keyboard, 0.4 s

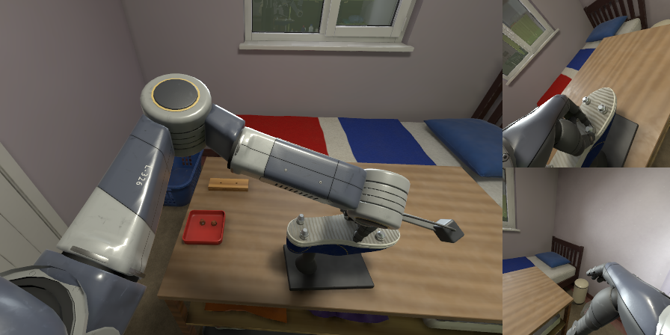R 564 263 -20, 15 79 60, 87 -39 30, 96, tips 15 -12 123, 21 106 124, 4 106 125, -13 107 122, -28 104 102. L 237 444 316, -1 100 0, -48 0 -88, 3, tips 15 -33 124, 16 -59 125, 7 -45 63, -10 -42 57, -22 -42 51. Base. Head 22 39. Camera 637, 0 63 78, 100 0 0

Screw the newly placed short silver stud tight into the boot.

L> e36 x3
